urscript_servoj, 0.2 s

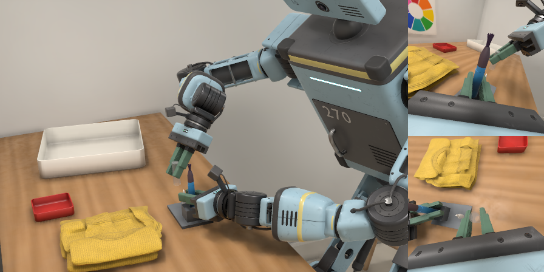R joints 87 61 -65 134 -139 80 65, 501 -243 82, 61 5 -79, 8 -100 -1, 18. L joints 84 18 -78 86 128 -15 107, 532 -139 61, 19 -97 -13, -98 -20 0, 14. Torso joints 356. Base. Camera 1291 1120 739, -51 -79 -34, -82 56 -6
servoj([1.5163, 1.0568, -1.1277, 2.3350, -2.4215, 1.4029, 1.1332]) # right
rq_move(213) # right
servoj([1.4731, 0.3215, -1.3568, 1.5007, 2.2263, -0.2566, 1.8719]) # left
rq_move(222) # left
set_torso([0.356])
set_base([0.000, 0.000, 0.0000])

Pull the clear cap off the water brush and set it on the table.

servoj([1.4459, 1.0611, -1.1553, 2.3134, -2.5071, 1.3420, 1.1429]) # right
rq_move(255) # right
servoj([1.4743, 0.3222, -1.3580, 1.5019, 2.2264, -0.2560, 1.8730]) # left
rq_move(254) # left
set_base([0.000, 0.000, -0.0001])
